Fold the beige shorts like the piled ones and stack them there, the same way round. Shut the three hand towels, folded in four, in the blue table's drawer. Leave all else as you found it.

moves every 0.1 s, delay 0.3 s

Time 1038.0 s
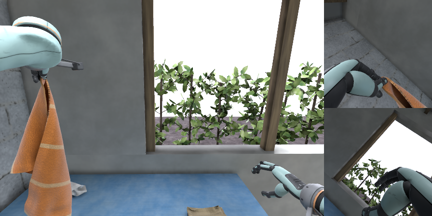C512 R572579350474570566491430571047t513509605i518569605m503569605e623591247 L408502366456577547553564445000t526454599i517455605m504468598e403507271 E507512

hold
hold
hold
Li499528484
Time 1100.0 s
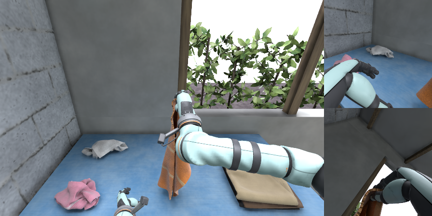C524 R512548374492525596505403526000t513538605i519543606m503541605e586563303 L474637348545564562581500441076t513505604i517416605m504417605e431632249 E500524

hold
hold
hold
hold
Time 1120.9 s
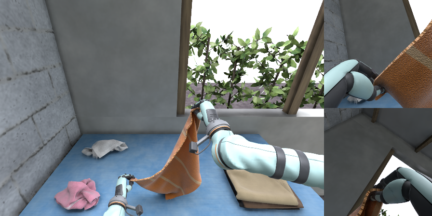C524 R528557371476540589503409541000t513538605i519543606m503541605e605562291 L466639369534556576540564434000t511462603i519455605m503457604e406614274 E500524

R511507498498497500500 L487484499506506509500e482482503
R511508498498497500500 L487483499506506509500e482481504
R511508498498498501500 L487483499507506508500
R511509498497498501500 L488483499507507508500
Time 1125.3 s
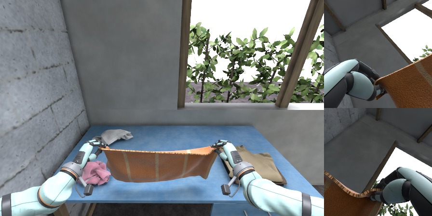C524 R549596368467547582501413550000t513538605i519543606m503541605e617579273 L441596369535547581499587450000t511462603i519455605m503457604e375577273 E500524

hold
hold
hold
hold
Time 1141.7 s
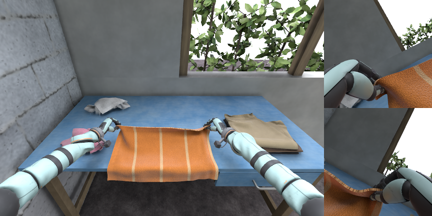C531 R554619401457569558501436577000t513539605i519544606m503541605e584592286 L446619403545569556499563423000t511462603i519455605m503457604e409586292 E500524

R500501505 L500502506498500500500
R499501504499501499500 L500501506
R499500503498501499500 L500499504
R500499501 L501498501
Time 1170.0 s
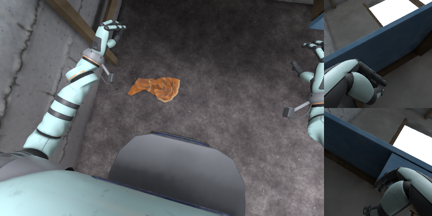C580 R583609300481553583513418556040t512513604i518566605m504566605e608585184 L452610332554554565486582444000t511462600i519455606m503458606e392600227 E514557

Re496517498 L500503500501500500500t499499500m501502498e498513502
R500498500 L499498500502500500500i500498500
Li500498500
Li500498500m500502499
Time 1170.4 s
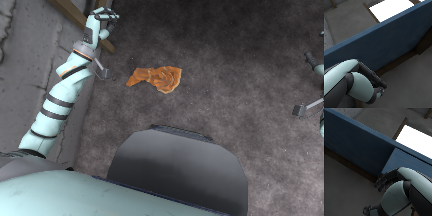C581 R581601294481552583513417555040t512513604i518566605m504566605e605582176 L450602324554553566487582444000t510463601i518458605m503458606e389594219 E514557

Li500499500
hold
L500502498499500500500i500497501
R499499499 L498507494496499502500t499503500i501494501m500499499
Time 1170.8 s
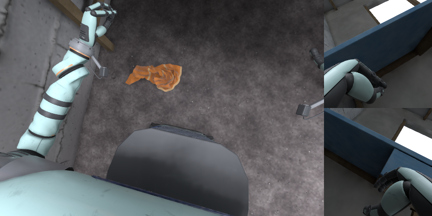C581 R581600294481552583513417554040t512513604i518566605m504566605e605581176 L450601325554552567487583446000t510463601i518458605m503458606e389594219 E514557

L495514491493498504500t499508501i501494500m500496499
L492521487490497506500t499514502i501489501m500490500
L491526484487497507500t499509501i500493500m500494500
L491528483486497507500t500510501i499492499m500491500
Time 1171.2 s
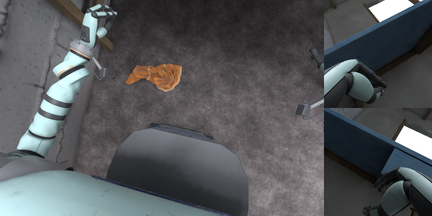C581 R581600294481552583513417554040t512513604i518566605m504566605e605581176 L449603323552556565486580442000t510463601i518456606m503457606e388593217 E514557

L492529483486496507500t501504501i499497499m500496500
L492529483486496508500t502508501i499492499m500491500
L492529483486497508500t502504501i500496500m500496500
L492529483486497508500t502508501i500492500m500491500
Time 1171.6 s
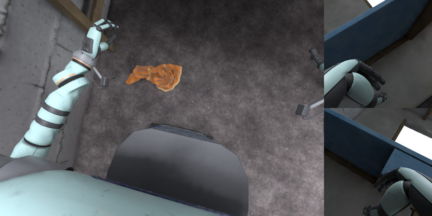C581 R581600294481552583513417554040t512513604i518566605m504566605e605581176 L445616316542572555482566427015t509475603i518447606m503448605e387590211 E514557

L493529483487497507500t501503501i500497500m500497500
L494530483489497506500t501507500i500492500m501492500
L494530483490498506500t501502500i500497500m501497500
L494530483491500505500t501507500i500493500m500493500
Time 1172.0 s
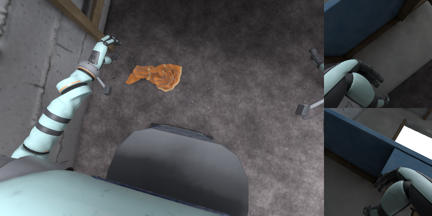C581 R581600294481552583513417554040t512513604i518566605m504566605e605581176 L441630308530586540479547414029t511482604i518440605m503440605e386589208 E514557

L494530483492500504500t501502501i500498500m500498500
L494530483492500504500t501507501i500493500m500493500
L494530483492500505500t501502500i500498500m500498500
L494531483492500505500t500507500i500493500m500493500
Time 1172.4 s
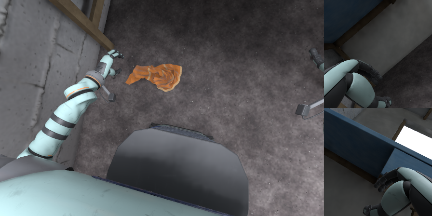C581 R581600294481552583513417554040t512513604i518566605m504566605e605581176 L438644301522593528478533408040t512487604i518434606m503434605e388589206 E514557

L494531483492500504500t500502500i500498500m500498500
L494530483492499504500t500507500i500493500m500493500
L494530484492499505500t500503500i500497500m500497500
L495531483492500505500t500508500i500492500m500492500
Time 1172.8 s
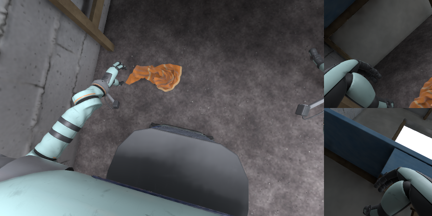C581 R581600294481552583513417554040t512513604i518566605m504566605e605581176 L435659293515597517476520405051t513492605i518429606m503429605e389590205 E514557

L495531483492500504500t500504500i500497500m500496500
L495531484492500504500t500508500i500492500m500492500
L496532483492500504500t500504500i500496500m500496500
L496531483492499504500t500507500i500493500m500493500
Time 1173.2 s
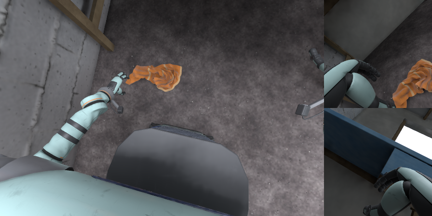C581 R581600294481552583513417554040t512513604i518566605m504566605e605581176 L433673285508600505476507403063t512498605i518423606m503423606e392593206 E514557

L496531484492499505500
L495532484492500505500t500506499i500495499m500494500
L496529485493500504500t500503499
L498521488494500503500t500503499i500497499m500497500
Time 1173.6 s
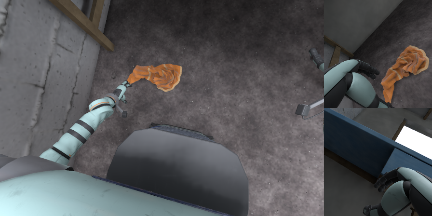C581 R581600294481552583513417554040t512513604i518566605m504566605e605581176 L430688277502600493476494403077t512505605i518416605m503416606e397597208 E514557

L499513492496500502500
hold
hold
hold
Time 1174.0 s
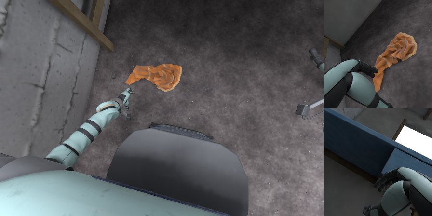C581 R581600294481552583513417554040t512513604i518566605m504566605e605581176 L429700271497599483477483404081t512510603i518411604m503411606e400600211 E514557

hold
hold
L500499500
hold
L500499500
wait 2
L500499500500504500500
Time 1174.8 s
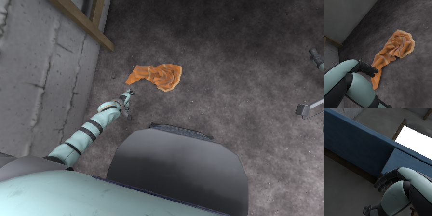C581 R581600294481552583513417554040t512513604i518566605m504566605e605581176 L429701271496598483477482404081t512511603i518412605m503411606e401600212 E514557

L500499500501508499500
L500499499501512498500
L500498500501516498500
L500498500501517498500
L500498499500517498500
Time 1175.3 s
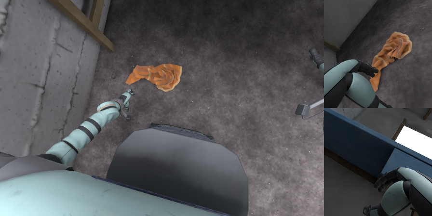C581 R581600294481552583513417554040t512513604i518566605m504566605e605581176 L429701271495599484466484407081t512511603i518412605m503411606e396599215 E514557

L500498500500518498500
L500498499501518498500
L499498499501517497500
L500498500500517497500
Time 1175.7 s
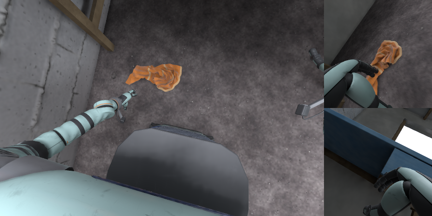C581 R581600294481552583513417554040t512513604i518566605m504566605e605581176 L429700271494599487442486420081t512511603i518412605m503411606e388595227 E514557

L500498500500517498500
L499498499501518498500
L500498499501518498500
L500498500500517498500
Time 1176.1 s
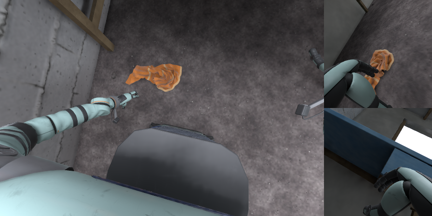C581 R581600294481552583513417554040t512513604i518566605m504566605e605581176 L429700271494599490423489437081t512511603i518412605m503411606e384591240 E514557

L500498500500517498500
L500498500500518498500
L500498500500518498500
L500498499501517498500
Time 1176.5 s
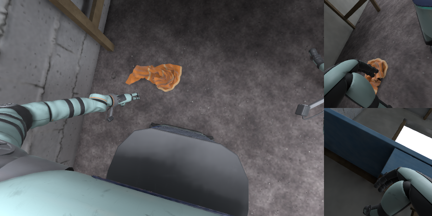C581 R581600294481552583513417554040t512513604i518566605m504566605e605581176 L429700271494600493409492460081t512511603i518412605m503411606e385588252 E514557

L500498499501517498500
L500498500500518498500
L500498500500518499500
L500498500501517499500
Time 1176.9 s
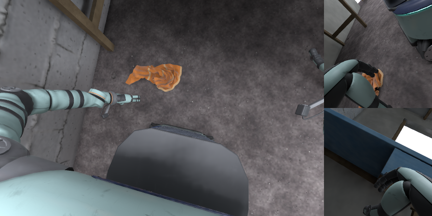C581 R581600294481552583513417554040t512513604i518566605m504566605e605581176 L429700271496600496401496486081t512511603i518412605m503411606e387586261 E514557

L500498499501517498500
L500498499500517498500
L500498500500517499500
L500498500501517499500
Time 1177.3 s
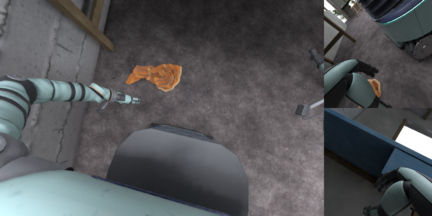C581 R581600294481552583513417554040t512513604i518566605m504566605e605581176 L428700271498600498401498513081t512511603i518412605m503411606e391585268 E514557

L500498500501513499500
L501498500500508499500
L500498499500504499500
hold
